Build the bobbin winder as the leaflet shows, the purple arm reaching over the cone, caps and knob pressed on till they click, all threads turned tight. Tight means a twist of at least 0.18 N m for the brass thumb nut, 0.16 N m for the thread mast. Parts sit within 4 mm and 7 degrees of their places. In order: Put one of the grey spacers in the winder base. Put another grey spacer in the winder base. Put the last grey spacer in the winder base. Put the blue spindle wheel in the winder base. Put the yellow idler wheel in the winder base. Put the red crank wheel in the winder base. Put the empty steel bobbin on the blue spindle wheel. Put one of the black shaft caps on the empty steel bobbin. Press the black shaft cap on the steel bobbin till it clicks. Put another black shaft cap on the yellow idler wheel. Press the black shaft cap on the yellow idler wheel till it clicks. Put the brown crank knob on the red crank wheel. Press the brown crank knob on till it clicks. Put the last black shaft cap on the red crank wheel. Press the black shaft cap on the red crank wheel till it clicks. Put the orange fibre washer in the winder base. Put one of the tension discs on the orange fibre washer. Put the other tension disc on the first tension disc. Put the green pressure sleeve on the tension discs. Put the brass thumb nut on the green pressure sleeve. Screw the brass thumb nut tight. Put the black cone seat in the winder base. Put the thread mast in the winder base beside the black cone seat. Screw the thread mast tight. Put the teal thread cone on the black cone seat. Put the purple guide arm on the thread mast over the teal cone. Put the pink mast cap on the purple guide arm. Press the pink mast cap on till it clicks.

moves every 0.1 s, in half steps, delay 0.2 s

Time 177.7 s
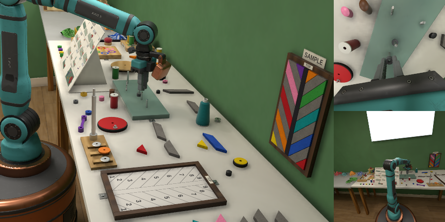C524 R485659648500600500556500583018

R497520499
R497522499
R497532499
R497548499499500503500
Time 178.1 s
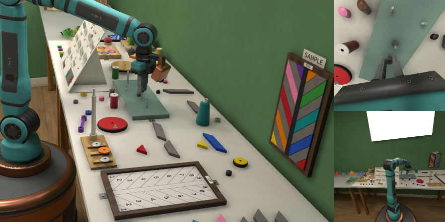C524 R485661649500600500556500583018

R497554499499500503500
R498546501
R497534502
R497532502
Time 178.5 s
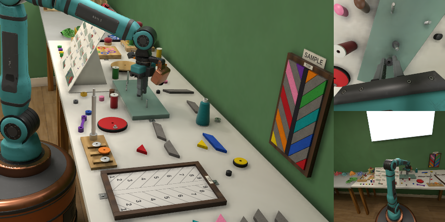C524 R485665648500600500556500583018

R497520502
hold
hold
hold
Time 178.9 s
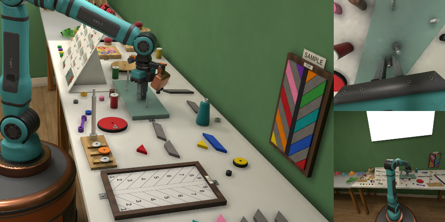C524 R485670648499600500556501583018

R497498502500500500510
hold
hold
hold
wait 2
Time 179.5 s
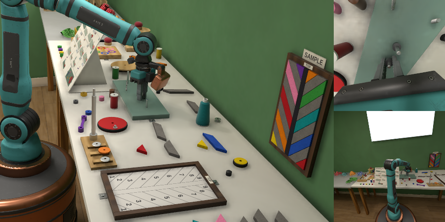C524 R485670648500600499556501583019

hold
R497484499
R497470499
R493442500
R484422498
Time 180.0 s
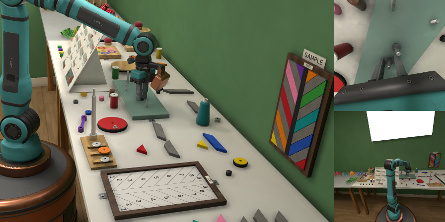C524 R485670649499600500556501583028

R449420493500502500500
R409432487500504500509
R368454480500508500500
R344468478500510500500
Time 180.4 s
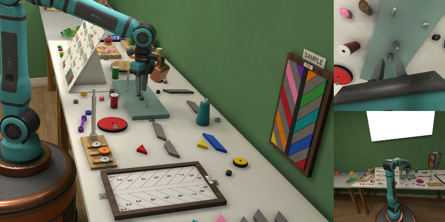C524 R483660648500600500556501583028

R333480475500510500500
R331488475500510500500
R331496474500510500500
R332506475500510500500
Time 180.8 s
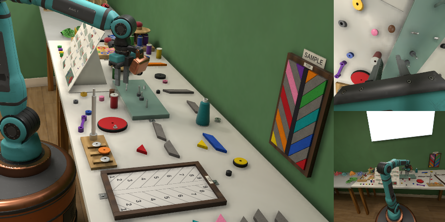C524 R460654645500600500560500580037

R343522476500510500500
R361538479498508501500
R392552484
R426560487
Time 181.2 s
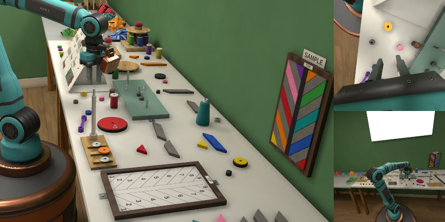C524 R434655641501600500564499577037

R458554492
R479542494
R492524497
R496510498500502500500
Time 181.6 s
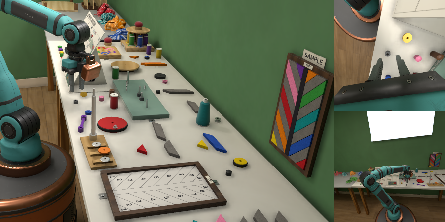C524 R419663639500600500566500575037

hold
hold
hold
hold
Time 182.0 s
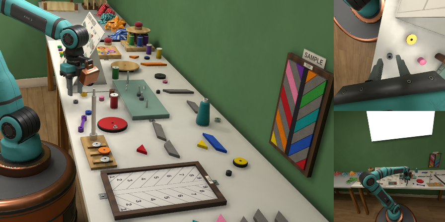C524 R418667638500600500567500575037

R501500499
R503500497
hold
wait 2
R500506497
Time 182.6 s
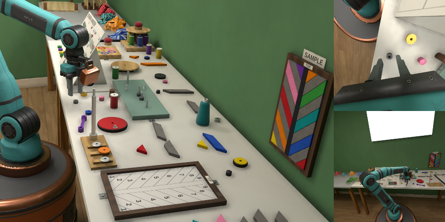C524 R418667638500600500567500574037

R500514497
R502524496500498500500
R502530496
R502534496
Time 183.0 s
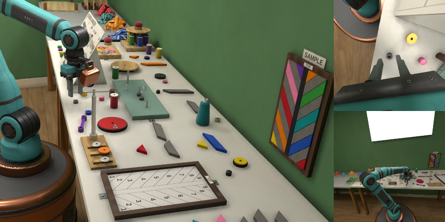C524 R418668638500600500567500574037

R502532496
R500526497502500499500
R500520497
hold
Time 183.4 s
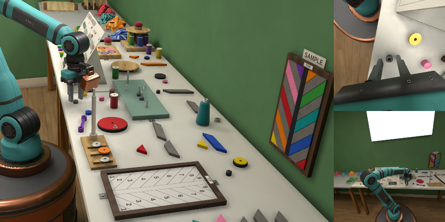C524 R419673638500600500566500575037

hold
R499500498
R499498498500500500463
hold
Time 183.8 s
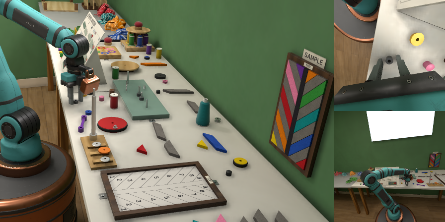C524 R419675637500600500566500575037

hold
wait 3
R499486498
R500470500
R504440499
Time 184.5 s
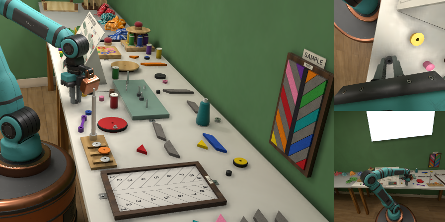C524 R419675637500600500566500575018

R517414498
R552400492
R590402487
R629424483
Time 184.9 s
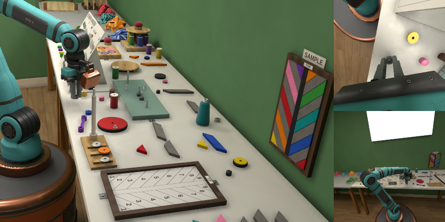C524 R420668637500600500566500575018

R653446480
R667472481
R670488481
R671500482
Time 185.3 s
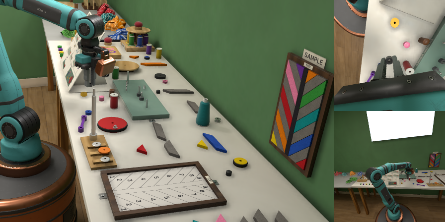C524 R437654635500600500566500575018

R667504481
R660508482
R647512482
R623518485
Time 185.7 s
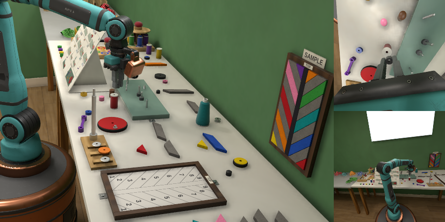C524 R464653632500600500566500575018

R597522489
R564522494
R537520497
hold
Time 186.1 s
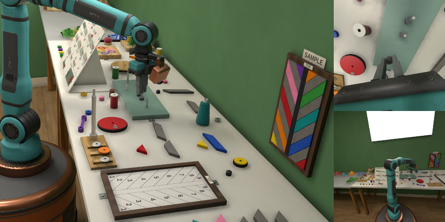C524 R486656630500600500566500575018

R504506499
hold
hold
hold
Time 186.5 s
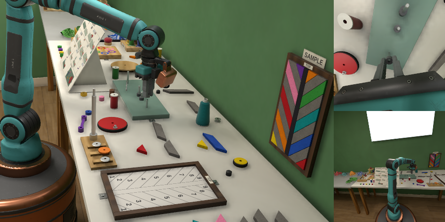C524 R491659629500600500566500575018

hold
hold
R496496501
R494496502
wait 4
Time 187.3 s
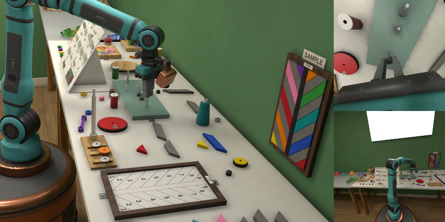C524 R491659629500600500566500575018

R497502500
R499508498
R499514498
R499518498
R497520500
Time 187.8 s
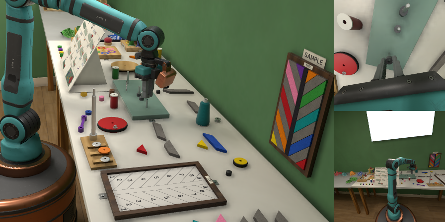C524 R491660629500600500566500575018

R497522500
R497528500
R497536500
R497534500
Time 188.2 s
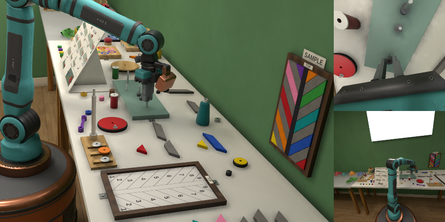C524 R491663629500600500566500575018

R498528501
R498516501
R498510501
R497506500
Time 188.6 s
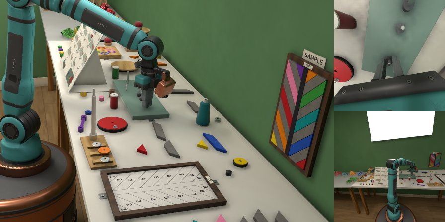C524 R491669629500600500566500575018

hold
hold
hold
hold
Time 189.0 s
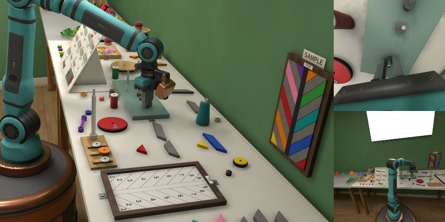C524 R491670629500600500566500575018

R498498501500500500510
hold
hold
R497498500
R497490500
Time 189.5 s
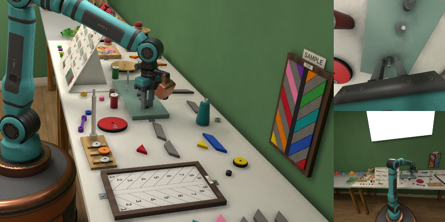C524 R491670629500600500566500575028

R497478500
R497454503
R495426510
R489410533
R481406573
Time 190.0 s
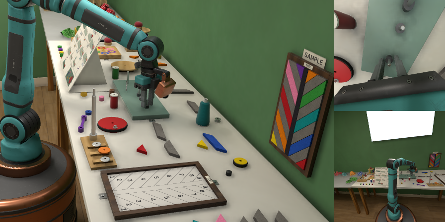C524 R491668629500600500566500575028

R472416613
R466428642
R462440656500498500500
R461448662
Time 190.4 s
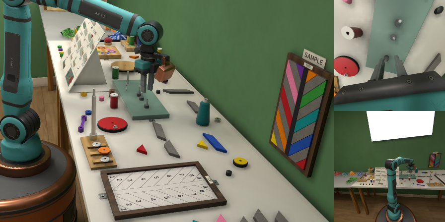C524 R489654638500600500566500575028

R459450666
R459452666501498502500
R458452666
R457454664
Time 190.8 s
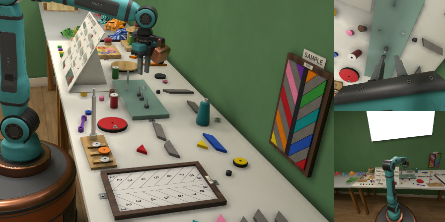C524 R484645663500600499566500576028

R455452665503498500521
R451452664
R447452663
R443454661
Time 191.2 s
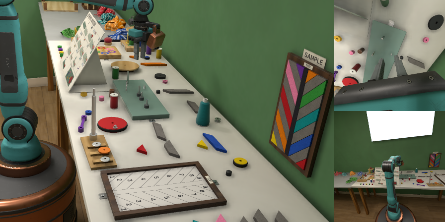C524 R477638690500600499565501576028

R440452661
R435452659501498502500
R431452657
R429454654
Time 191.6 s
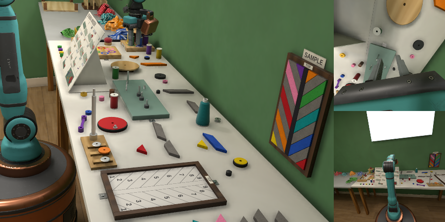C524 R469630716500600499565500576047

R424454652503498500500
R419454650
R416452650
R412454648501498502500
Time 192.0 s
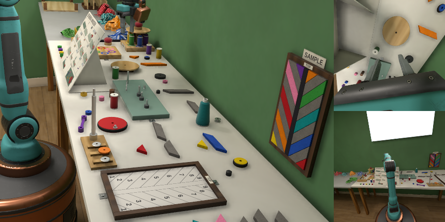C524 R458623741500600499564501577049

R410454646
R406456644
R404454642
R404456642
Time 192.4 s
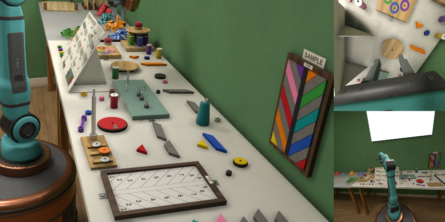C524 R444615764500600499563500578049

R403454640501498502500
R402456640
R404458636
R409464629
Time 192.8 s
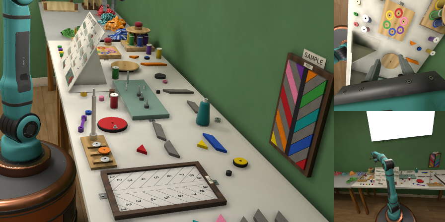C524 R429608787500600499563500578049

R418474616
R430484599
R447496575
R466508547
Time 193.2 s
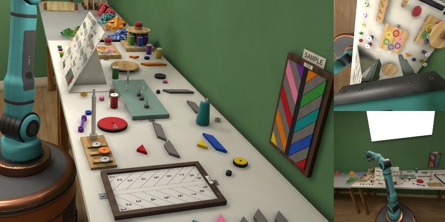C524 R414602809500600499562500578049

R480510523
hold
R497502502
hold
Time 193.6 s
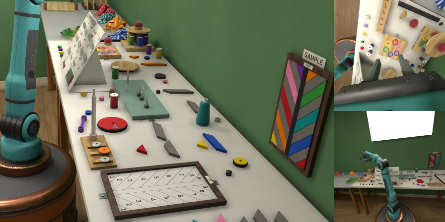C524 R407603819500600499562501578049

hold
hold
hold
hold
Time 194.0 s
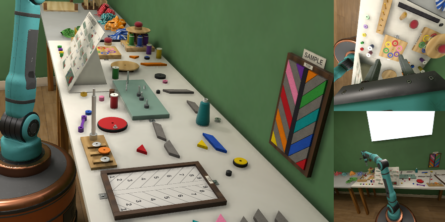C524 R407603819500600500562500578049

R501496494
R502496493
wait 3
R509506495
R522516493
R545534490502502499500
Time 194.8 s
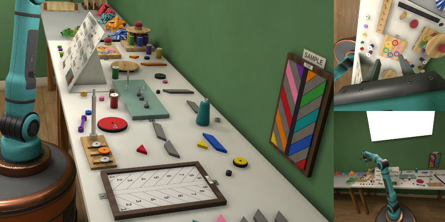C524 R407603819500600500562500578049

R568550486502504499500
R594570484500506500500
R613584481500508500500
R624594478500508500500
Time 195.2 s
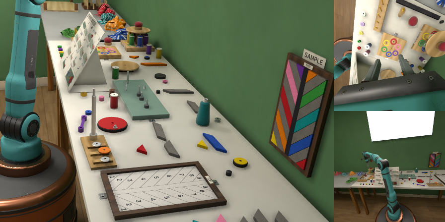C524 R413608818500600500563500578049

R630598477502510499500
R631598477502510499500
R632600477500512497500
R631598478500512497500
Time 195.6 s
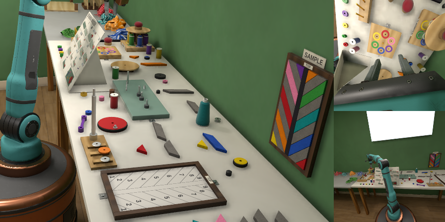C524 R432622815499600500566500575049

R631598476500512497500
R630598476501510499500
R629600478500510500500
R620598479500508500500
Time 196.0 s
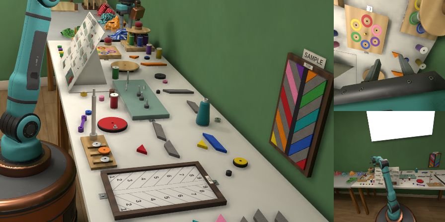C524 R453639812500600500571500570049

R608592481499508499500
R586580483
R566568487500504497500
R542552492
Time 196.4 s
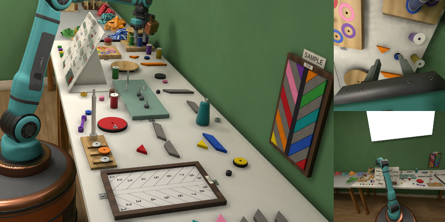C524 R473655809499600500574500567049

R524536494
R510520498
hold
hold
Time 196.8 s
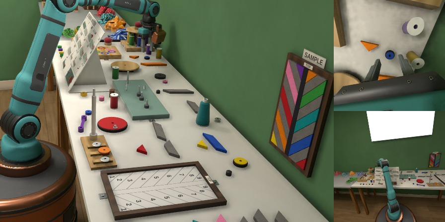C524 R482666808500600500575500566049

hold
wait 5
R498504499
R498510499
R498520499
